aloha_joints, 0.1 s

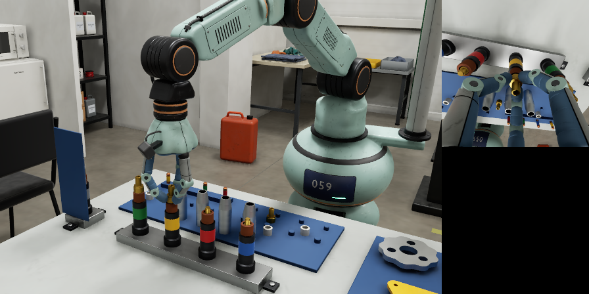R joints 20 45 59 3 68 97, 592 -221 124, 0 0 -100, -47 -88 0, 13, tips 0 -14 146, 14 5 146, -11 9 145. Torso joints 277. Base. Camera 1252 136 469, -88 -35 -32, -37 93 2
[0.357, 0.793, 1.031, 0.056, 1.190, 1.685, 0.09, 0.000, -0.014, 0.146, 0.014, 0.005, 0.146, -0.011, 0.009, 0.145, 0.277, 0.000, 0.000, 0.000]

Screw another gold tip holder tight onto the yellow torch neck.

[0.358, 0.797, 1.022, 0.056, 1.195, 1.794, 0.07, 0.000, 0.008, 0.133, -0.015, -0.006, 0.126, 0.012, -0.009, 0.127, 0.277, 0.000, 0.000, 0.000]
